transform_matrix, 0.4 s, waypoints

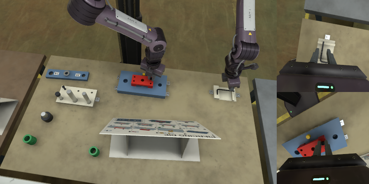R 411 -14 75, 0 -1 -100, 71 71 0, 11. L 575 364 69, 11 32 -94, 94 -34 0, 26. Base. Camera 888 -227 902, -45 13 -89, 29 96 -1
right matrix: -0.708 0.706 0.002 0.411 0.706 0.708 -0.005 -0.014 -0.005 -0.002 -1.000 0.075; gripper: 0.011
left matrix: 0.325 0.939 0.115 0.575 0.883 -0.344 0.319 0.364 0.339 -0.002 -0.941 0.069; gripper: 0.026
base: 0.000 0.000 0.000

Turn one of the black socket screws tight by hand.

right matrix: 0.082 0.997 0.003 0.411 0.997 -0.082 -0.004 -0.014 -0.004 0.004 -1.000 0.075; gripper: 0.000
left matrix: 0.325 0.939 0.114 0.575 0.883 -0.345 0.318 0.364 0.338 -0.003 -0.941 0.069
